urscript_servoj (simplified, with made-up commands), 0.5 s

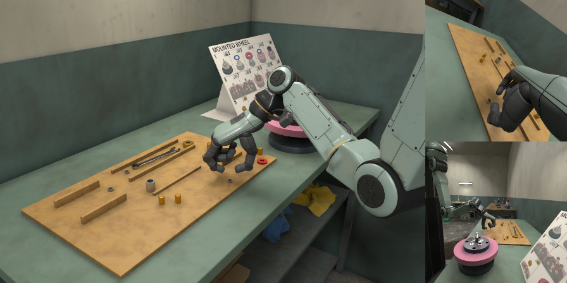R joints 10 7 106 35 -94 -57, 549 47 33, 2 2 -100, 56 83 3, 11, tips 22 35 129, 23 78 130, 8 52 89, -13 48 79. Torso joints 693. Base. Camera -116 556 493, 75 -52 -41, -57 -83 0
servoj([0.1690, 0.1283, 1.8467, 0.6055, -1.6386, -0.9989])
rq_move(230)
set_thumb([0.022, 0.035, 0.129])
set_index([0.023, 0.078, 0.130])
set_middle([0.008, 0.052, 0.089])
set_ring([-0.013, 0.048, 0.079])
set_torso([0.693])
set_base([0.000, 0.000, 0.0000])

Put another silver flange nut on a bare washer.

servoj([0.1646, 0.1177, 1.8335, 0.6040, -1.6237, -1.0090])
rq_move(229)
set_ring([-0.013, 0.048, 0.080])
set_base([0.000, 0.000, -0.0003])
